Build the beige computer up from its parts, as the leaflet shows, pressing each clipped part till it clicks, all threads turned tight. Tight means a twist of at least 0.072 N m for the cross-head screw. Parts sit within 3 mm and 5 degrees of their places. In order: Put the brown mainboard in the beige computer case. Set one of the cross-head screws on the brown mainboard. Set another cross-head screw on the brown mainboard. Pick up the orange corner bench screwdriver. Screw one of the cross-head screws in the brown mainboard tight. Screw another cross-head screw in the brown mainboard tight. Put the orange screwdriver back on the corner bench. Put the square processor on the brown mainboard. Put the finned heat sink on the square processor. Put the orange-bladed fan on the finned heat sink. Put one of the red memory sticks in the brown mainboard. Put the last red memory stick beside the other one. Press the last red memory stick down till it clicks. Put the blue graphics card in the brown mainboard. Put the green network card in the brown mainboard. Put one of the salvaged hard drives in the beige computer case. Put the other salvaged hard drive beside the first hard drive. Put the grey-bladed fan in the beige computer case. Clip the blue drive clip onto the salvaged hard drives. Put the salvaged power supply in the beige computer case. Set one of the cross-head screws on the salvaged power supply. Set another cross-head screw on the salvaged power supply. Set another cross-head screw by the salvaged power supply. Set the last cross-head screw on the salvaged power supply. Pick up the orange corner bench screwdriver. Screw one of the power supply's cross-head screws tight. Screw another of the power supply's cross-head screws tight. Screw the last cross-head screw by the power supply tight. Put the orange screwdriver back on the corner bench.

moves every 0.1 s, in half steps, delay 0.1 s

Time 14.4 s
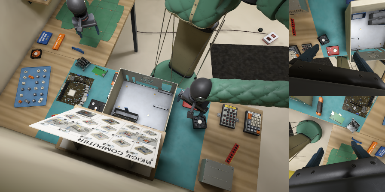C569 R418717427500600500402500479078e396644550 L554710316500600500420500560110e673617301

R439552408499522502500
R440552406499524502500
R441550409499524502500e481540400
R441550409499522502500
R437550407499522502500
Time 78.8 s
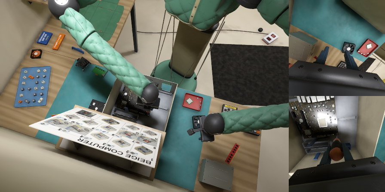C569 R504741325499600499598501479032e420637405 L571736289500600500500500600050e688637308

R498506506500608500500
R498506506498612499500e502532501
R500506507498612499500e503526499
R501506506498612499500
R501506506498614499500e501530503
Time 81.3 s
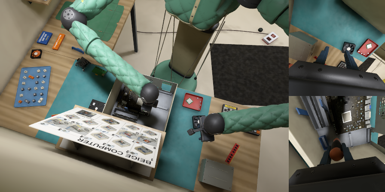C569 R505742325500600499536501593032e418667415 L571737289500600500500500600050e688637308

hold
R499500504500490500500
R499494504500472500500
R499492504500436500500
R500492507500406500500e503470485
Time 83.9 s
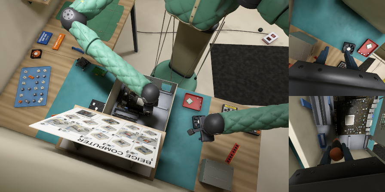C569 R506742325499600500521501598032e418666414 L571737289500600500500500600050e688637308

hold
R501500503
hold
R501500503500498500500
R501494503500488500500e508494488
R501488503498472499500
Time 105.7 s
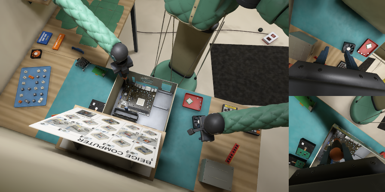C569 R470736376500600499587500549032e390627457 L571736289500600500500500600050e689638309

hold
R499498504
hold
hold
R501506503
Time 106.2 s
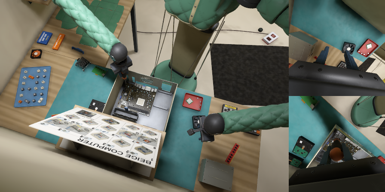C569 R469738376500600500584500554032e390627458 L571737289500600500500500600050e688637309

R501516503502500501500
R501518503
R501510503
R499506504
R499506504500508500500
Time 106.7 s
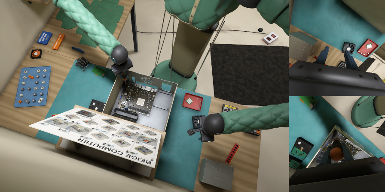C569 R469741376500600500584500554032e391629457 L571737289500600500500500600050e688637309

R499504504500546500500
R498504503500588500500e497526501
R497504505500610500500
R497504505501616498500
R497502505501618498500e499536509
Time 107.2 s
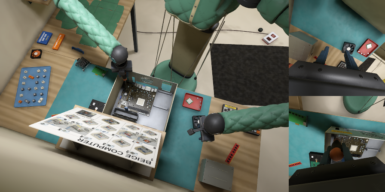C569 R469742376499600500600501495032e390633459 L571737289500600500500500600050e688637309

R497502505501616498500
R498502506500614500500
R498502506500616500500e500532507
R498502506500616500500
R498502506501616498500
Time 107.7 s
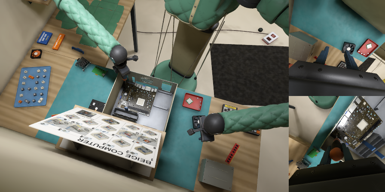C569 R468742377500600500545500411032e389641463 L571737289500600500500500600050e688637309

R500502507500616500500
R500502507500614500500e504534505
R500502507500616500500
R501502506501614498500e504532505
R503502507500616500500
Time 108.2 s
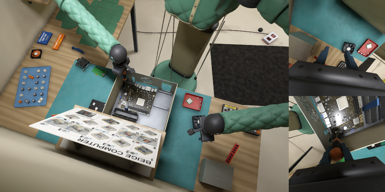C569 R468742377500600500445500416032e388649468 L571737289500600500500500600050e688637308

R504502505500618500500e505536503
R502502504500614500500
R502502504501616498500e506534502
R502502504500616500500
R502502504500618500500e507534500
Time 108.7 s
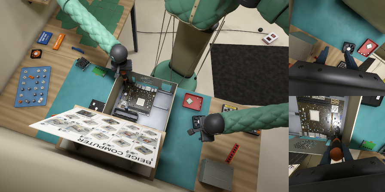C569 R469742378500600499400500507032e389657471 L571737289500600500500500600050e688637308

R503502502500614500500
R502502501500614500500
R502502501500614500500e508534498
R500502500501614498500
R500502500500614500500
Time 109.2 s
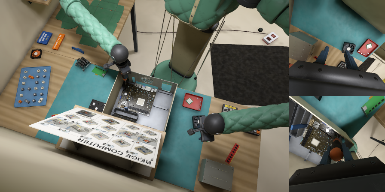C569 R470742377500600499456501590032e390666474 L571737289500600500500500600050e688637309

R499502502500614500500e512536501
R499502502500612500500
R499502502500582500500
R501502503502538501500
hold
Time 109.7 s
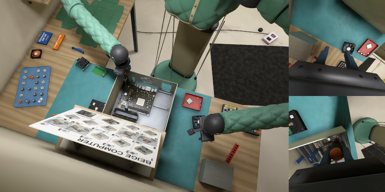C569 R469742377500600499541501591032e393674476 L571737289500600500500500600050e688637308

hold
R499496504500488500500
R499490504500470500500e496484488
R501488506500436500500e494472484
R501490506502406501500e493468481
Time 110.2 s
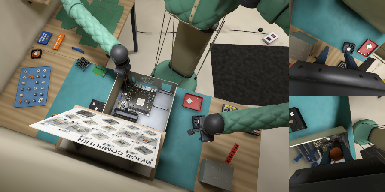C569 R469741377499600499528501596032e392673476 L571737289500600500500500600050e688637308

R501494506500392500500e495468482
R500496507501386498500
R498496506500388500500
R497496505500384500500e496470485
R497498505500386500500
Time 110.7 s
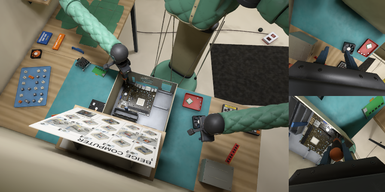C569 R470741377500600499434500575032e390665474 L571737289500600500500500600050e688637309

R498496503500388500500e495466482
R498498506500388500500
R498496503500384500500
R496496502500388500500e498474484
R496496502500384500500
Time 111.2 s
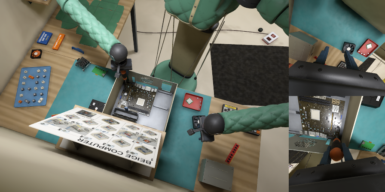C569 R469741378500600500402500481032e389657472 L571737289500600500500500600050e688637309

R496498502500386500500e500470478
R499498502500388500500
R497496501500386500500
R499496502500386500500e501470477
R497496501500386500500
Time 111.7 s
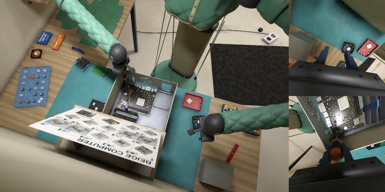C569 R468741377500600501466501406032e388649468 L571737289500600500500500600050e688637309

R500496500500386500500
R500498500500386500500e504476476
R500498500498386499500
R502498501500386500500e504474476
R502498501500386500500
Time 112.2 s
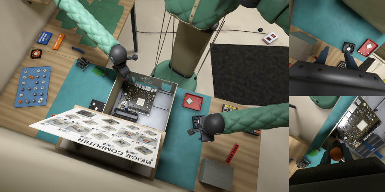C569 R468741377500600501564500423032e389641464 L571737289500600500500500600050e688637309

R502496501500392500500e505472475
R501498503500430500500
R501496503500472500500
R501496503
hold
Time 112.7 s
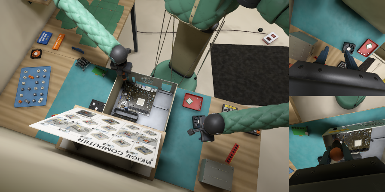C569 R469741376500600501597501476032e389636461 L571737289500600500500500600050e688637309

hold
R501498503
R502500501
R502506501
R501508503500504500500
R499506504500542500500
R498504506498586499500
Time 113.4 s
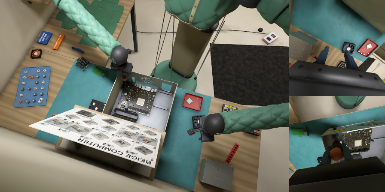C569 R469742376499600501597501475032e390637460 L571737289500600500500500600050e688637309

R498502506498610499500e499534512
R498502506499616497500
R498502506501618498500e501530506
R500502507501620498500
R501502506501620498500
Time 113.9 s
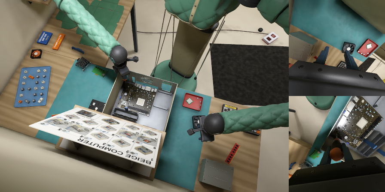C569 R468742377500600500539500408032e389643464 L571737289500600500500500600050e688637308

R501502506500618500500e500534510
R503502507500616500500
R503502507498616499500
R501502506498618499500e503534509
R502502504499620497500
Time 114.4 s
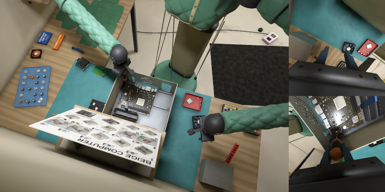C569 R469742377500600500438500421032e389652469 L571737289500600500500500600050e688637309

R502502504499616497500
R502502504498616499500e507540507
R503502502500616500500
R503502502500618500500e507534500
R503502502498616499500
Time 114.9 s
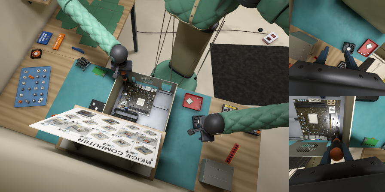C569 R469742377500600500401500517032e390660472 L571737289500600500500500600050e688637309

R502502501498616499500
R502502501500616500500e509536501
R502502501500616500500
R502502501500616500500e509534501
R502502501500616500500
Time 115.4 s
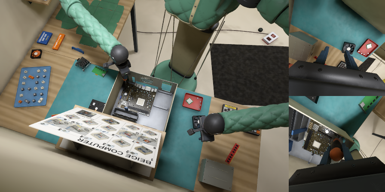C569 R470742377500600500466500594032e391669474 L571737289500600500500500600050e688637308

R499502502500616500500
R501502503500580500500
R499502504500534500500
hold
hold
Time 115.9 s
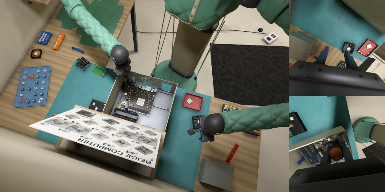C569 R470742376499600500542500591032e393676476 L571737289500600500500500600050e688637308

R501496503500488500500e498490489
R499490504500470500500
R499488504500436500500
R501490506500406500500e494470484
R501494506500390500500e492464483
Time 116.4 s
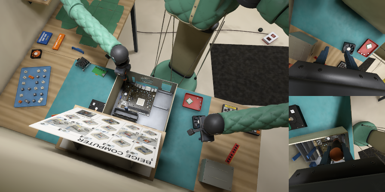C569 R469742377499600500520500598032e392673476 L571737289500600500500500600050e688637308

R501494506500388500500
R498496506501384498500
R498498506501384498500e496470485
R497498505500386500500
R498496503500386500500
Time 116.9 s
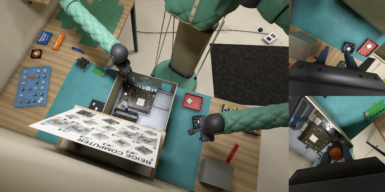C569 R469741377500600500427500568032e390664474 L571737289500600500500500600050e688637309

R498496503500386500500e496472485
R498496503500384500500
R498496503500386500500e496466481
R498498503500386500500
R497498501500384500500e499472480
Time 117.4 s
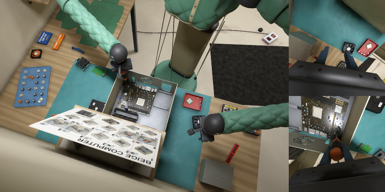C569 R469741377500600500404500472032e389656471 L571737289500600500500500600050e688637309

R497498501500388500500
R497496501500386500500e500470478
R499496502500386500500
R499496502500386500500e500468478
R499498502500386500500
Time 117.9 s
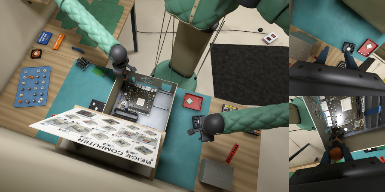C569 R468741377500600501476501403032e389648467 L571737289500600500500500600050e688637309

R500496500500388500500
R502498501500386500500e504478476
R502496501498386499500
R502498501500386500500e503474478
R502496501500392500500
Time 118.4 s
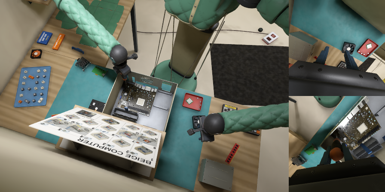C569 R469741376500600501572500430032e389641463 L571737289500600500500500600050e688637309

R501496503500428500500
R499498504501472498500
R499498504
R501496503500500500500
hold
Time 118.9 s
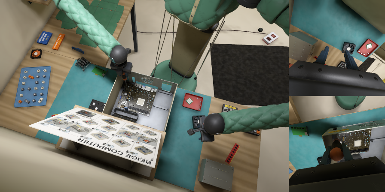C569 R469741376500600501597500476032e389638462 L571737289500600500500500600050e688637309

hold
hold
R501498503
hold
R501498503
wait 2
R499498502
R496500502
R498506503
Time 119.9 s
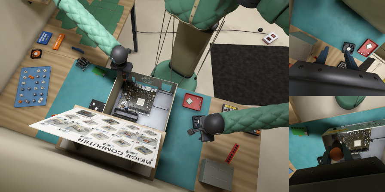C569 R469741376500600501597500476032e389638461 L571737289500600500500500600050e688637309

R498508503500508500500e503502488
R501506503500546500500
R498502503500590500500
R498502506500612500500
R498502506500618500500e498536513
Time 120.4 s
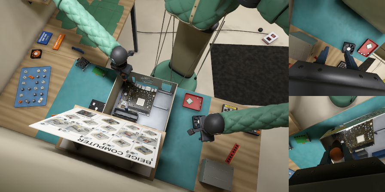C569 R469742376500600501585501447032e389640462 L571737289500600500500500600050e688637308

R500502507500618500500
R500502507500620500500e500534510
R500502507500616500500
R501502506500616500500
R501502506500618500500e502532508
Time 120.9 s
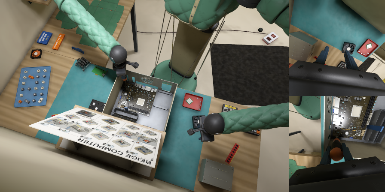C569 R468742377500600500495500400032e389648467 L571737289500600500500500600050e688637309

R501502506498616499500
R501502506498616499500
R503502507498616499500e505538511
R504502505500618500500
R503502502500618500500e506534502
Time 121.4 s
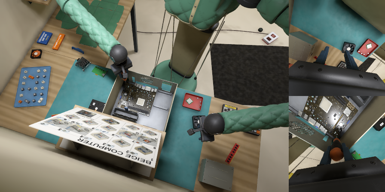C569 R469742377500600500410500456032e389656471 L571737289500600500500500600050e688637309

R503502502500618500500
R503502502498618499500
R502502504498616499500e508536506
R501502503498616499500
R502502501498618499500
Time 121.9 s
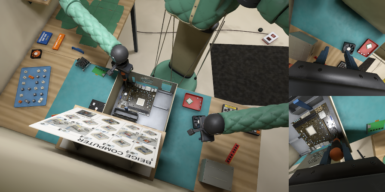C569 R469743377499600500418500557032e390665473 L571737289500600500500500600050e688637308

R503502499500618500500e510540500
R503502499500616500500
R502502501500618500500e512538501
R499502502498612499500
R499502502498574499500
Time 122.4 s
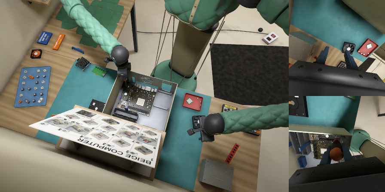C569 R470743376499600500510500600032e393674475 L571737289500600500500500600050e688637308

R501502503498530499500
hold
hold
R501496503500488500500
R501490503500470500500e495484489
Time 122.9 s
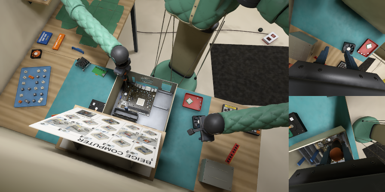C569 R470743376499600500542500591032e394677476 L571737289500600500500500600050e688637308

R499488504500436500500e492470487
R501490506500406500500e492468487
R501494506500390500500e492468487
R500496507501386498500
R498496506501386498500
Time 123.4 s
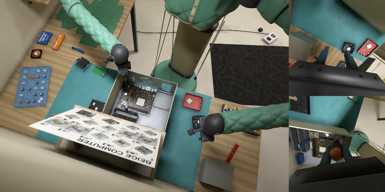C569 R470741377499600500480500598032e392671475 L571737289500600500500500600050e688637309

R498496506500388500500e495470487
R498496503500386500500
R498496503500388500500e494468484
R498498503500388500500
R498496503500386500500e496470485
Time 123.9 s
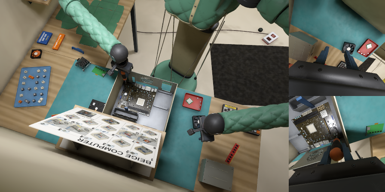C569 R469741377500600499405500533032e390662473 L571737289500600500500500600050e688637309

R498496503500386500500
R496498502500386500500e498470482
R496498502500384500500
R497496501500388500500e501472477
R499496502500384500500
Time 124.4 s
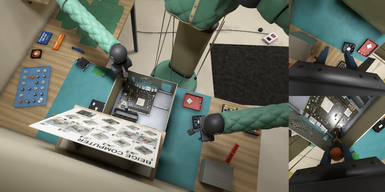C569 R469741377500600500424500435032e389654470 L571737289500600500500500600050e688637309

R499498502500386500500e500470478
R499498502500388500500
R500496500500386500500
R500496500500386500500e504472473
R500496500500386500500
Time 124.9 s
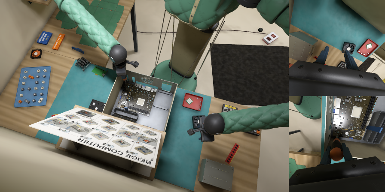C569 R468741377500600501518500402032e389647467 L571737289500600500500500600050e688637309

R502498501500386500500
R502498501500386500500e504474476
R502498501500392500500
R502496501500428500500
R502498504501472498500
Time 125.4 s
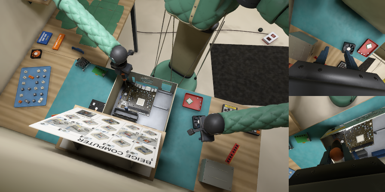C569 R469741376500600501594501465032e389639462 L571736289500600500500500600050e688637309

R499496504
hold
hold
hold
R499498502
R497502501
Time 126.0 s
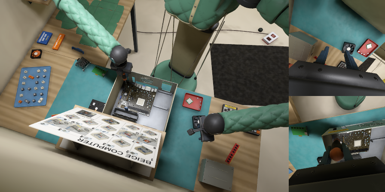C569 R469741376500600501597500476032e389638461 L571737289500600500500500600050e688637309

R499506502
R498508503500508500500
R498506503500548500500
R497502505499590502500e499528509
R498502506499610502500
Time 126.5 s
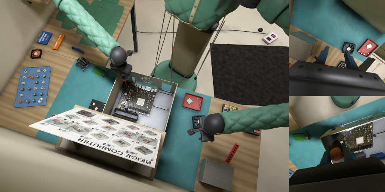C569 R468743376500600502589500455032e389640462 L571737289500600500500500600050e688637309

R498502506500616500500e499532512
R500502507500618500500
R500502507500618500500e500532510
R501502506500618500500
R501502506500616500500
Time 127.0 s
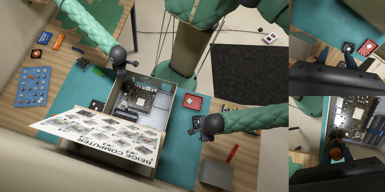C569 R468743377501600500505500400032e389648467 L571737289500600500500500600050e688637308

R503502507500616500500e502536511
R501502506498618499500
R501502506498614499500e504532508
R501502506498616499500
R502502504500612500500e505534503
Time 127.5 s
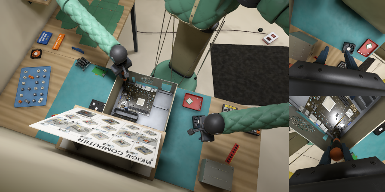C569 R468743377500600500416500446032e389656471 L571737289500600500500500600050e688637308

R503502502500614500500
R503502502500618500500e509538501
R503502502498618499500
R503502502498618499500e509538504
R503502502499620502500
